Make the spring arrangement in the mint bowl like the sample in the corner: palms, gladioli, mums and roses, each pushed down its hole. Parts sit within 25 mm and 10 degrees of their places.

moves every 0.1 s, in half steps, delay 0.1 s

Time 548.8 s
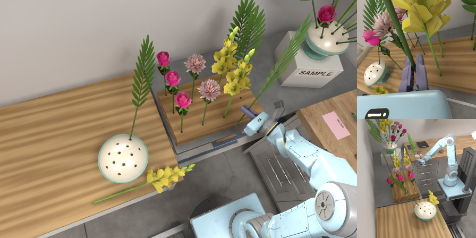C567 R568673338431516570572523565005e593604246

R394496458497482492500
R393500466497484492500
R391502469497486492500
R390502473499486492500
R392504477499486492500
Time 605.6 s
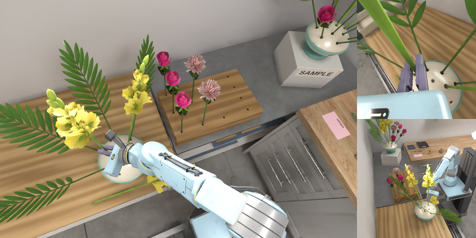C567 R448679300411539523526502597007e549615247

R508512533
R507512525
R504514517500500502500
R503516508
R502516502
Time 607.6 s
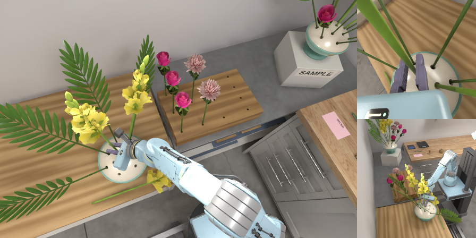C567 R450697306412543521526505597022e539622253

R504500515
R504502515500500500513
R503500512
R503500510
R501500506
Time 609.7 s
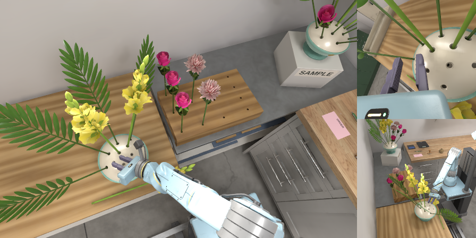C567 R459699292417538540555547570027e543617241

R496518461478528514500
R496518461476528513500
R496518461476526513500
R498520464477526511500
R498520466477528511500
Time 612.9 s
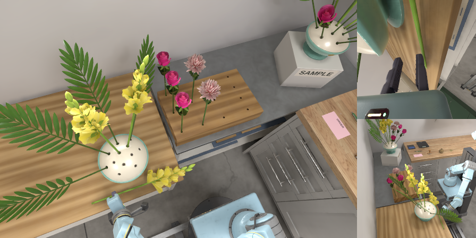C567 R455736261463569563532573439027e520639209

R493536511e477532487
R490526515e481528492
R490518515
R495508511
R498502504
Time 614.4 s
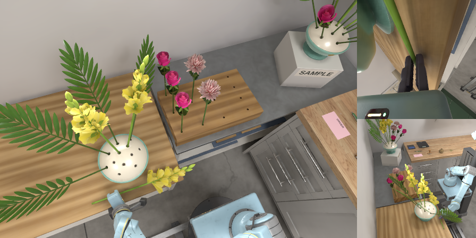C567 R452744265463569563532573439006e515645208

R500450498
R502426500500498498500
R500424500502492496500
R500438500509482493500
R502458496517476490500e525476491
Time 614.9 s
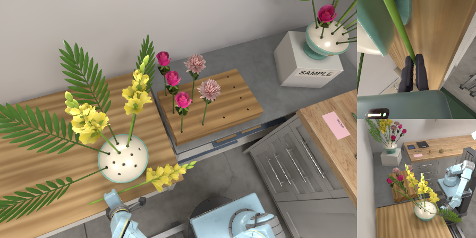C567 R452728265461568562536573442006e525632215

R505468494523474491500
R505468493525472491500
R505470494527474491500
R505470494527474493500
R507470495527474493500
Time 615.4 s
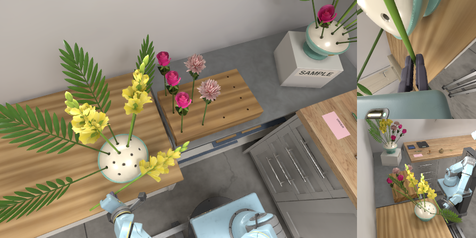C567 R453720264452559565553578467006e529630211

R506470497529476493500
R505472493529476495500
R505472493529476495500
R507472495529476493500
R505472494529476493500
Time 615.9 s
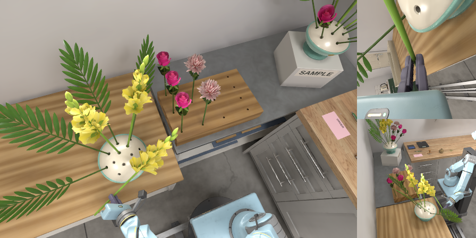C567 R455712262440545566561579502006e534626209

R504472496529474495500
R504472498527474495500
R504474498527474495500
R502474498527476495500
R500476498527474495500
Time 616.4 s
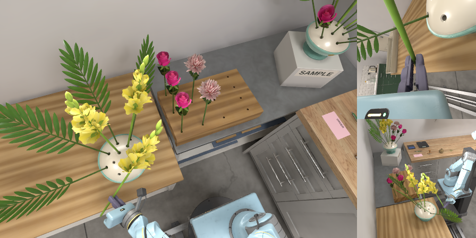C567 R456704261425530559560569540006e538622212

R500474500527474495500
R500476502527474493500
R498476502525474493500
R498476504525472493500
R497478506525472491500
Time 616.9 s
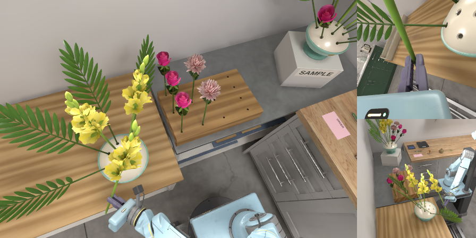C567 R456697261414522545550552569006e542619218

R493478507523472491500
R493478509523472491500
R491480511523472489500
R489480511522472486500
R488480515522472486500
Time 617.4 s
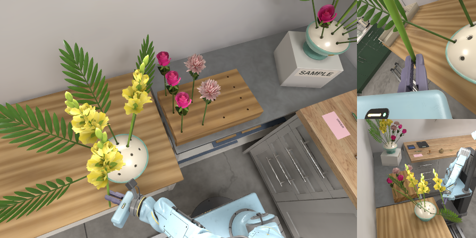C567 R454692263406523526532530590006e546615225

R488480517522472486500
R486482517522472486500
R486482517522472486500
R484482518522472484500
R484482520522472484500
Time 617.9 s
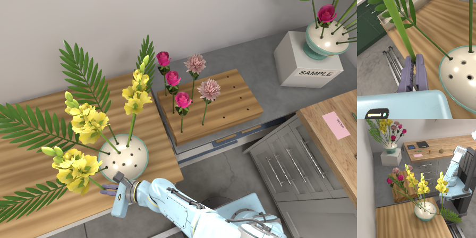C567 R450687268405532507510507599006e548614233

R484484520522472484500
R486486520522474484500
R485486522522474486500
R486488520521474488500
R490494517519478494500
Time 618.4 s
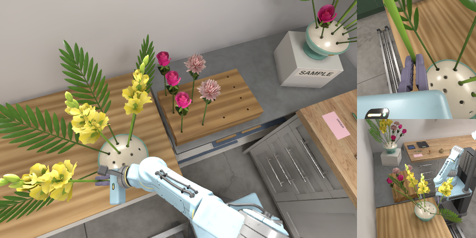C567 R446682274411544492485487598006e547615239

R495498509514484498500
hold
R500498500502498500500
hold
hold
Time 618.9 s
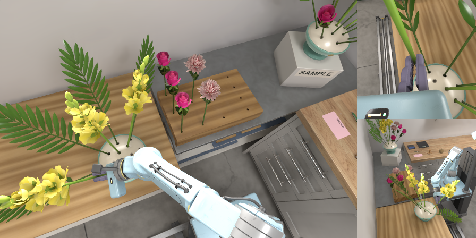C567 R445681276413547488475478594006e546616240

R498502514
R495504526
R494506536500500498500
R494506534502500498500
R497506530
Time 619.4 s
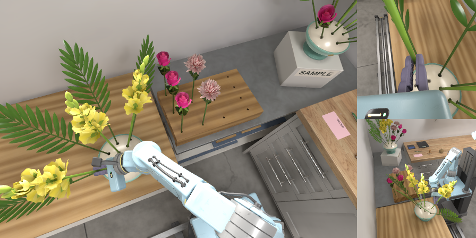C567 R444682282413548488475478594006e543618243

R499510522
R503512512
R503514508
R504516504
R506520505
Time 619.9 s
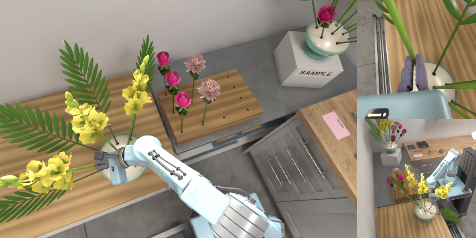C567 R444686286413548488475478594006e541619246

R507528509
R509536511
R509540511502502498500
R507538509504500496500
R505534507505500494500
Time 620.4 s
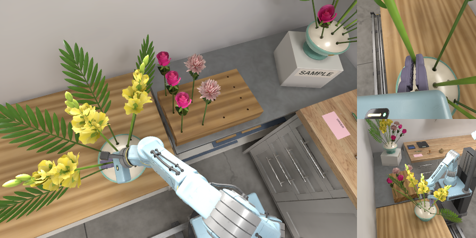C567 R446695288414549489475476594006e537622248

R504526504505500494500
R502514500
hold
R500508502
hold
R500508502500500498510
R500506502500500498507
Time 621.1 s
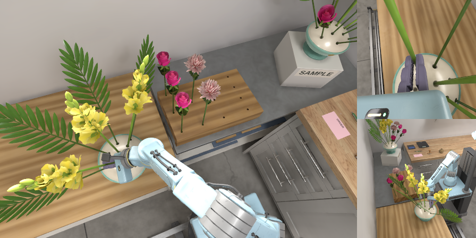C567 R447698288414551490474475593006e536623248

R498504504500500498515
R497496506
R497496512500500500515
R496496514
R496496514500500500525
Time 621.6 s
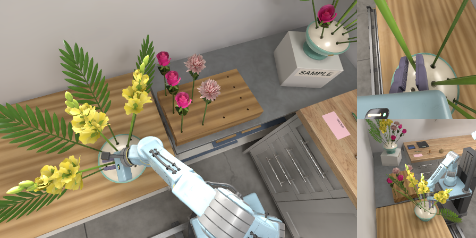C567 R446698291415551490474475593017e535623249

R496496514
R497496512
hold
hold
R500500500
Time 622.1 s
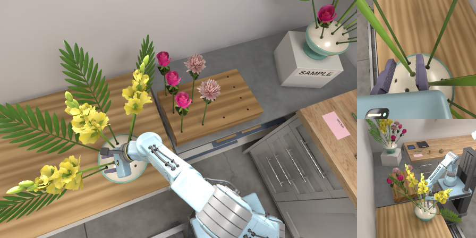C567 R445697293415551490474475593041e535624250

hold
R504498500
R520488502
R540476507500502500500
R555478512498506500500e535474490
R562488517496512502500
R577500527494516501500
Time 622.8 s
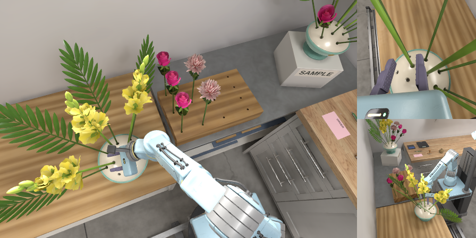C567 R453693295415551492476476594041e540620249

R592506537492518501504
R598512541492518503500
R600516542492518503509
R602518544492518503500
R600518544494518503495
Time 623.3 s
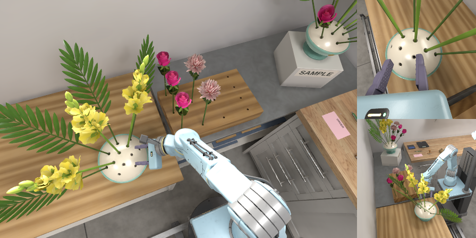C567 R480696305413549503494483598050e554614253

R600518544494518503500e524496521
R602518544492518503491e520498522
R601518546492520503500
R599518548492520503500
R599518548492520503500
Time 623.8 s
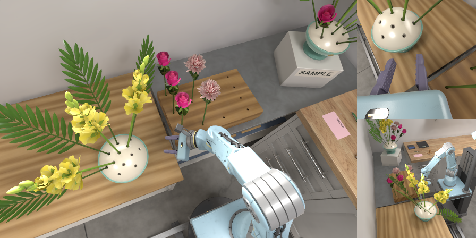C567 R507701317413546516512490599041e560613260

R597518547492522503500
R599518550492522503500
R599518552490522503500
R596518555490524503500e513516548
R594518557490524503500e512518550
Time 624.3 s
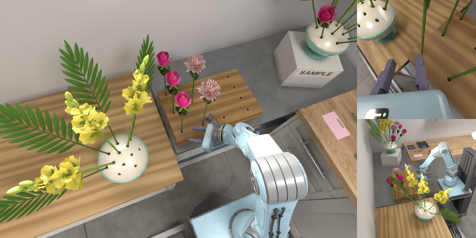C567 R532705329415546527530498595041e564615270

R586520554490522503500e516520552
R577518551489522505500e517520548
R552514538491520505500
R529514528494516503500
R511508513498508502500
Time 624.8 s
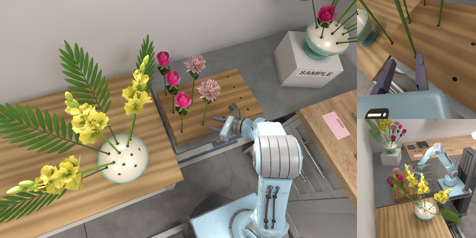C567 R554710344421546541550509586041e568621283

R504502504
hold
hold
R479512506500500500504
R458522511500500500509
